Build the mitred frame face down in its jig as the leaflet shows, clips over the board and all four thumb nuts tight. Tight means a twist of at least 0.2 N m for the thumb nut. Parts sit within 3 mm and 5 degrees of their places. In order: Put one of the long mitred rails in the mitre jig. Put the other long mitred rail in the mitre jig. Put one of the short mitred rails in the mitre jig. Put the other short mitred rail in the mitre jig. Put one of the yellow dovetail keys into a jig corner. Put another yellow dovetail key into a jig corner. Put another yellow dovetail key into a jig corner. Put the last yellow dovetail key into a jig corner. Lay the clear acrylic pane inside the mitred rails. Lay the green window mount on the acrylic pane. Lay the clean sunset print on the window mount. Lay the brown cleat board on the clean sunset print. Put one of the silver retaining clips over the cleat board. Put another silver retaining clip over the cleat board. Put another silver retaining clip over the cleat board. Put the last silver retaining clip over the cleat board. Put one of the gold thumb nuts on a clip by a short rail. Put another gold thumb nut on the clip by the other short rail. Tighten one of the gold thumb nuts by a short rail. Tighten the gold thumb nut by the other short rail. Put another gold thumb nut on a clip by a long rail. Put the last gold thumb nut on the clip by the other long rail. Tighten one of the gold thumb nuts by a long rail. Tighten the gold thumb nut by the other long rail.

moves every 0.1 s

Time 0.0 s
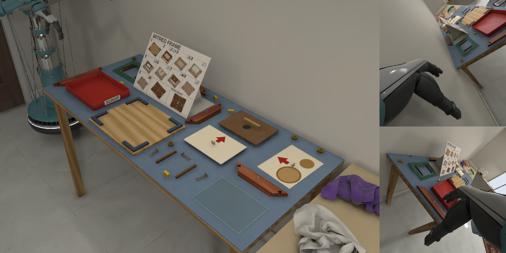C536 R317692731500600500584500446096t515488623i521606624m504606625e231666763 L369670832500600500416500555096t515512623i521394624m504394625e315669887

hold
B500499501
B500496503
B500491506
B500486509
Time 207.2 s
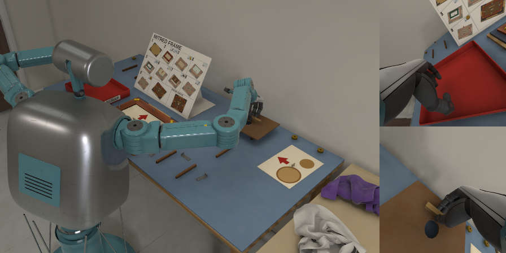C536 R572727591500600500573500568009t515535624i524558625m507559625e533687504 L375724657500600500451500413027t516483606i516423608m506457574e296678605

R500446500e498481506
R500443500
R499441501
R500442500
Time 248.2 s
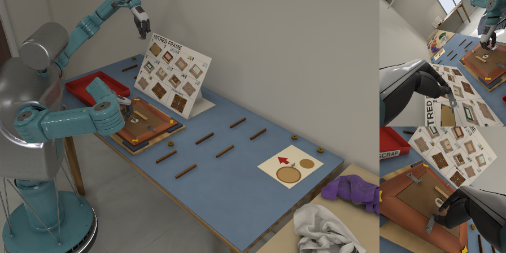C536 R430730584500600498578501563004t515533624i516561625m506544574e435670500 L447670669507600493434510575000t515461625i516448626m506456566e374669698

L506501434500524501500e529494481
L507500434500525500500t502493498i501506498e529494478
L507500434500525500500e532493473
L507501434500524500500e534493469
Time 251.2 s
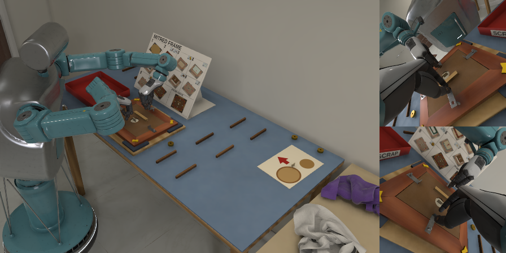C536 R429729584500600499578501563004t515533624i516561625m506544574e435670500 L453727606496600495573507569000t515461625i516448626m506456566e414691653

L499500503497498502500
L498500505495496503500
L499502504496496502500
L500503501
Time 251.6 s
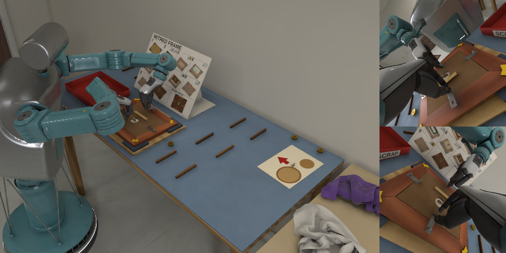C536 R429729584500600498578501563004t515533624i516561625m506544574e435670500 L453728608493599490569512571000t515461625i516448626m506456566e413693656

L500504498
L500504498
L500504498
L500503498
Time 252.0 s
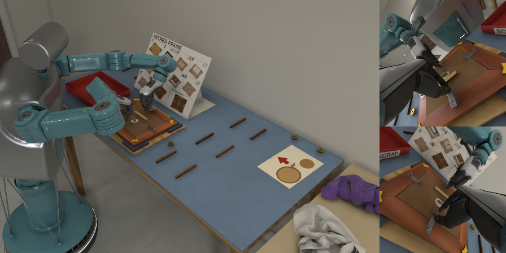C536 R429729584500600498578501563004t515533624i516561625m506544574e435670500 L453730607493599490569512571000t515461625i516448626m506456566e413694656

L500503497
L500503498
L499503500
L499503502
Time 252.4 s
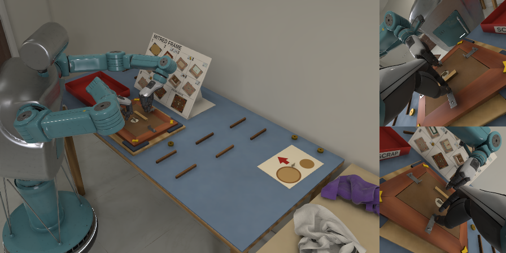C536 R429729584500600498578501563004t515533624i516561625m506544574e435670500 L453731607493599490569512571000t515461625i516448626m506456566e414695656

L500505502
L500507500
L500506500
hold
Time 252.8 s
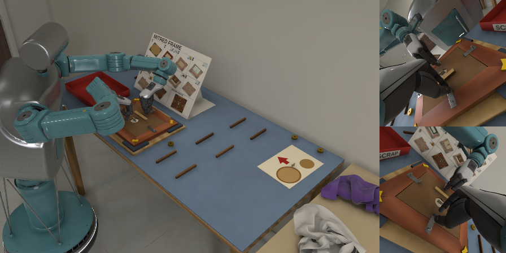C536 R429730584500600498578501563004t515533624i516561625m506544574e435670500 L453733607493599490569512571000t515461625i516448626m506456566e413696656

hold
R500494500 Lt501495499i501505499
R500489500 L500500500t500498500i500502500
R500491500 Lt500501500i500500499
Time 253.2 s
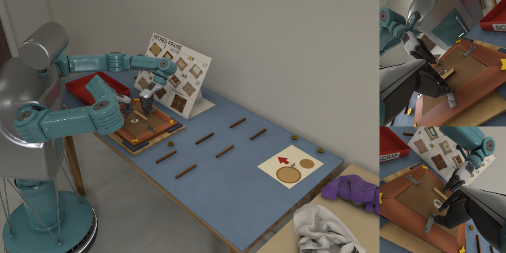C536 R429727584500600499578501563004t515533624i516561625m506544574e434669500 L453733607493599490569512571000t515461625i516447626m506456566e413696656

Lt500502500i500499500
L500499500t500502500i500498500
Lt500503500i499497500
Lt500506500i499494500m500500501
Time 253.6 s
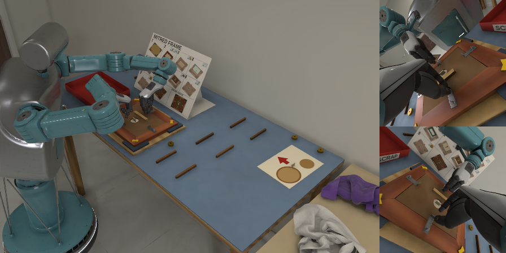C536 R429726584500600498578501563004t515533624i516561625m506544574e434669500 L453733607493599490569512571000t515464625i516445626m506456566e413696656

L500498500i499493500m500500504
L500493500t500503500m500500505
L500487500m500500505
L500486500i500499500m500501503
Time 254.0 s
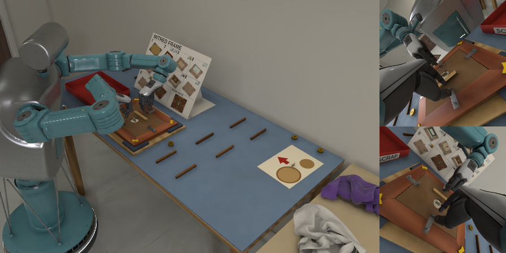C536 R429726584500600498578501563004t515533624i516561625m506544574e434669500 L453729607494599490569512571005t515468625i515439626m507457572e413695656

L500488500m500500502
L500493499m500500502
L500497500
hold
hold
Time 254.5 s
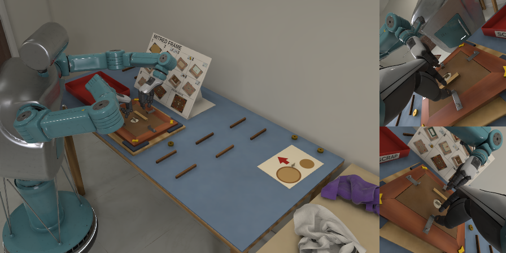C536 R429727584500600498578501563004t515533624i516561625m506544574e434669500 L453726607493599490569512571005t515468625i516439626m507457574e414693656

hold
Lt500501500i500498501m500500501
Lt500510501i500487502m499499511
Lt500526502i502473502m498488533
Lt500537499i504468500m497457547
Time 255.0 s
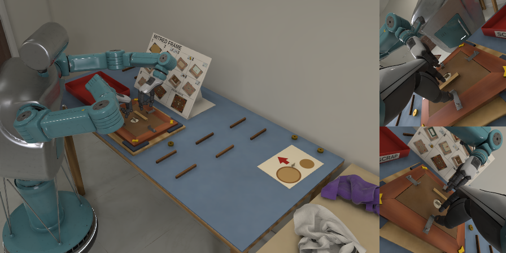C536 R429726584500600498578501563004t515533624i516561625m506544574e434669500 L453726607493599490569512571033t515484627i516419628m505453598e414693656

Lt500534497i508469497m498443538
Li506481496m502451517
Li504490497m503473502
Lm502489499
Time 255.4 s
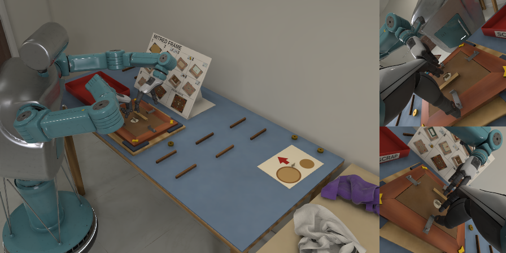C536 R429726584500600498578501563004t515533624i516561625m506544574e434669500 L453726607493599490569512571096t515511623i523398625m506396625e414693656

hold
Lt500501500
Rt500494502i500508502m500500505
Rt499480503i499523503m499506525
Rt500465501i505534501m498531545
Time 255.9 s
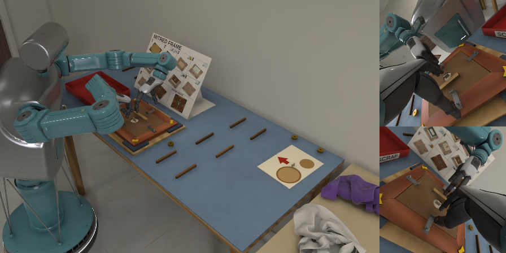C536 R429727584500600498578501563015t515527626i515570627m506544582e434669500 L453726607493599490569512571096t515512623i523397625m506394625e414693656

Rt500463498i505531498m497556543
Rt501472496i506523496m501551524
Ri505512497m503535506
Rm502521499
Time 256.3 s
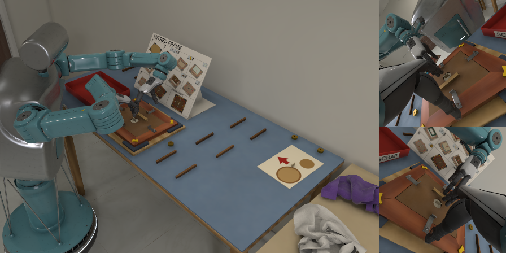C536 R429727584500600498578501562096t515489624i522604625m504596626e434669499 L453726607493599490569512571096t515512623i523397625m507396626e414693656

Rm503517498 L500500498
Rm504514498 Lm499495499
Rm504511497
Rm505508497 Lm498493499
